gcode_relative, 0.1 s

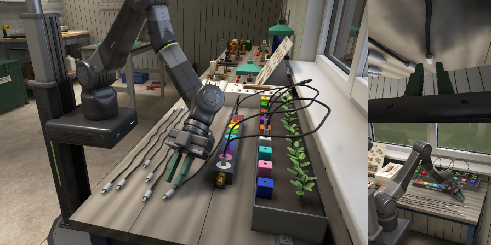R 510 -421 887, -24 -66 -71, 94 -33 0, 19. Base. Camera 678 -957 1278, -24 89 -39, 97 25 -1

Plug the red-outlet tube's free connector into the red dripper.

G91 G1 X-1.1 Y-3.3 Z-5.8
